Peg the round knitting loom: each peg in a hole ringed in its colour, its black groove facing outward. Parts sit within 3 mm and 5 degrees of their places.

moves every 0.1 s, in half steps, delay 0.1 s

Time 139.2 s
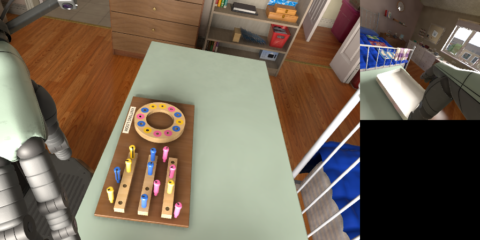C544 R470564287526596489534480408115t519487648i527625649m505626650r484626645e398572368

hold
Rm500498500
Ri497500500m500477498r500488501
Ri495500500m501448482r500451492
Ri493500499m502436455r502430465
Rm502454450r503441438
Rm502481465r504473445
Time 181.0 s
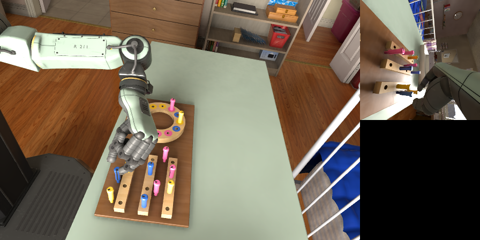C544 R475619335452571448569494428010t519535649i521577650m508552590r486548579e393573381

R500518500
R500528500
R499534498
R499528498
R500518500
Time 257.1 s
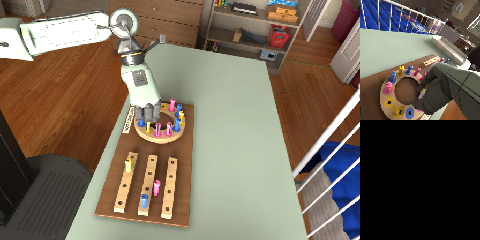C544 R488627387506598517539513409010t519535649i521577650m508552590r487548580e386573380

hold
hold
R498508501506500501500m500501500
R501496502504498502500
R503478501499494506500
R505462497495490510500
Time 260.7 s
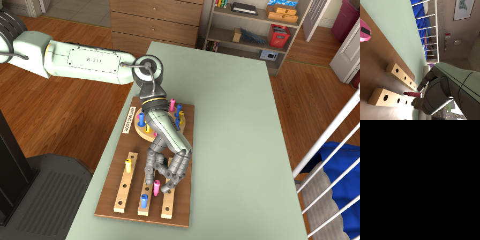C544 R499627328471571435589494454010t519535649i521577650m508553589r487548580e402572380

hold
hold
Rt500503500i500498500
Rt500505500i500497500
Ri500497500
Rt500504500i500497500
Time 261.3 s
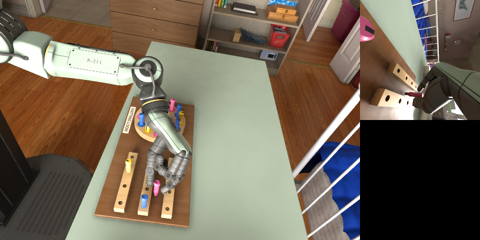C544 R499627328471571435589494454005t519540649i521575650m508553589r487548580e402572380

Rt500504500i500496500
Rt500504500
Rt500504500i500496500
Rt500500499i500499500
Rt501504499i501496499m500500499r500500499
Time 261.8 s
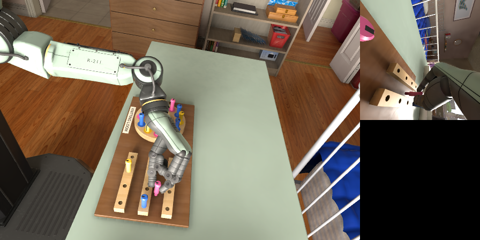C544 R499627328471571435589494454000t519543649i521572650m508553589r487548580e402572380

Rt501507497i501492497m500500496r500500496
Rt501510497i502491497
Ri501492497m500500496r500500496
R500496500m500500496r500500497
R500490500m500500496r500500497
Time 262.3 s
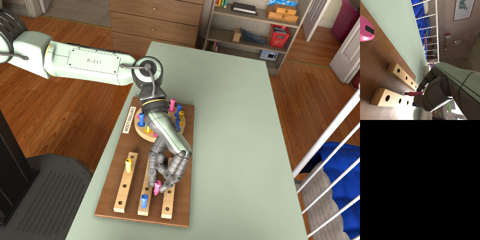C544 R499627328471571435589494454000t520544648i522570649m508553585r487548575e402572380

R499478503i501492498m500500496r500501497
R497464507m500500496r500501497
R494458523
R487460546500498500500m500500497r500501497
R482466567500496500500m500500497r500501497
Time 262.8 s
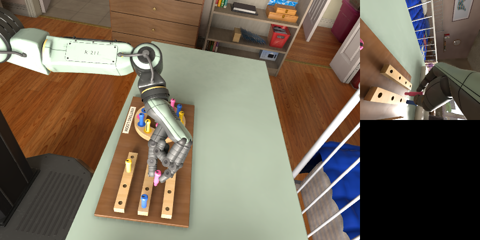C544 R498618332472571436589494454000t520544648i521570650m508553579r487549571e400573380

R476470580498496501500
R474472589497496499500m500501498r500501498
R474476589
R476478587500498500500
R474482589500496500500
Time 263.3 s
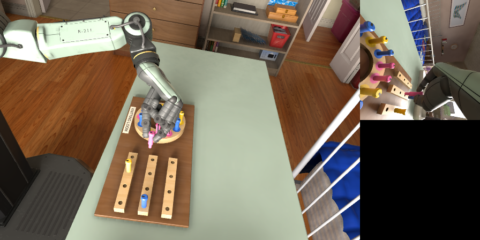C544 R491610357476570433591492459000t520544648i521570650m508554576r487551567e393573382

R474486589
R474492589500498500500
R477500589
R476510587501498502500
R478524576500496500500
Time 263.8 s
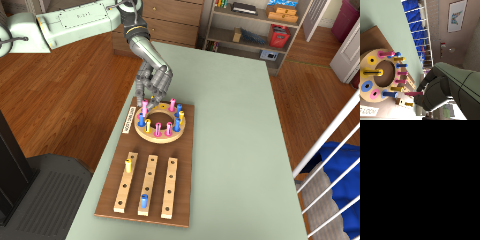C544 R484608382479570432592491462000t520544648i521570650m508554576r487551567e394573385

R483544559502496499500
R491552537502498499500
R497544517500498500500
R499532503
R500520500503498501500
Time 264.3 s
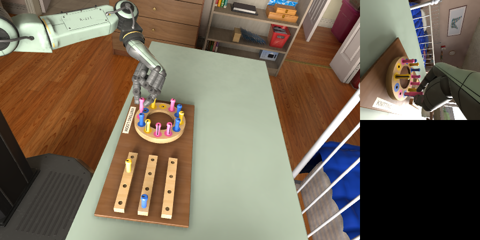C544 R482619391481570431593490465000t520544648i521570650m508554576r487551567e394573386

R500510500
hold
hold
hold
R497502499499498498500
R496504501498498497500
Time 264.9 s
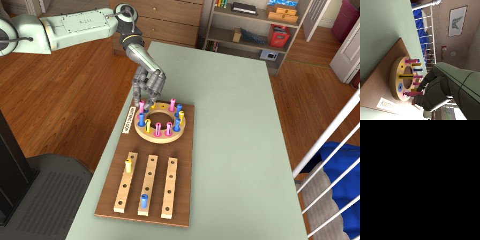C544 R482621391482571432593490465000t520544648i521570650m508554576r487551567e394573386

R496504501
R500504500
R500504500
R500504500
R500506500
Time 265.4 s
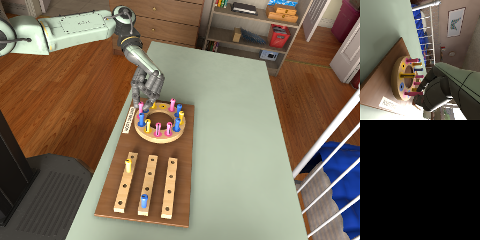C544 R481622391483570431593489466000t520544648i521570650m508554576r487551567e393573385

R500508500
R500508500
hold
hold
R499502498t502506499i501493498r500501500
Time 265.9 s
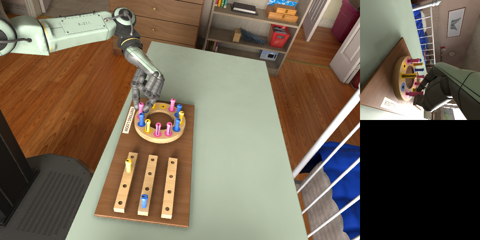C544 R481623391483570431593489466000t519544648i521571650m508554576r487551567e394573386

R499500498t500502499i500498499r500501500
Rt500499500i500501500r500499500
R499500498r500499500
R499498498t500499500i500501500
Rt500499500
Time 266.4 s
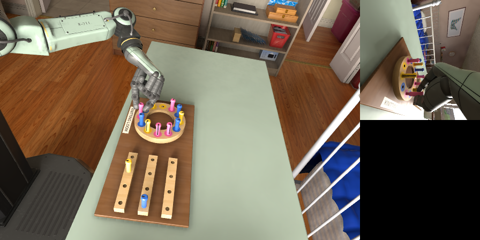C544 R481623391483570431593489466001t519543648i521572650m508554576r487551567e393573385

R500496500t500497500i500503500
R503494501t500496500i499504500
R503486501506504498500t500496500m500499502r500500502
R502476499515508497500t500496500m500501505r500499506
R502472499524512496500t501497500m500500506r500499508
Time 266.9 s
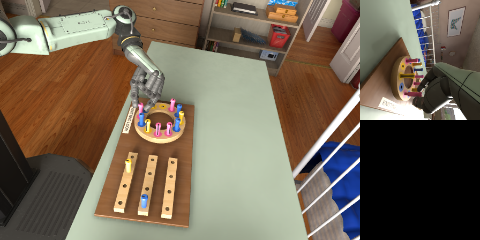C544 R481621391483573434593489464007t519538648i521576650m508554577r487551568e393573385

R498472501528514496500m500499509r500499507
R498478504528514496500r500499506
R498484508527516494500m500500503r500499504
R497488509527516494500t500499501m500500503r500499503
R495492508529516493500
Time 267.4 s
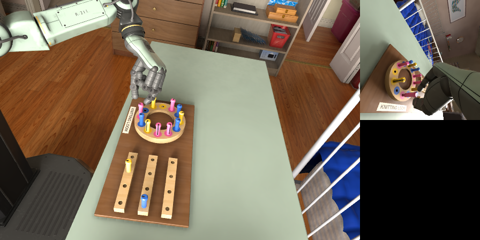C544 R481615393479588458586497449010t520536648i521577650m508553586r487548579e392573383

R494496506528518491500
R494500509527518490500m500500502
R494504509527518490500
R494508509527518487500
R494514509527518487500
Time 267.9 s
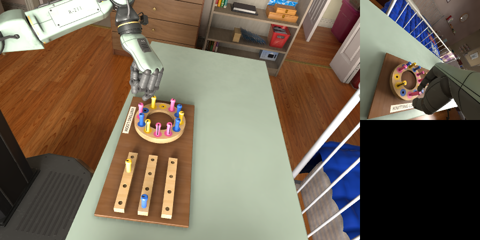C544 R479615397483598487577505436010t519535649i521577650m508553589r487548580e387574381

R494518509527518487500
R493524507526520485500
R493526507523520485500
R494524506520516487500
R495520503515512490500
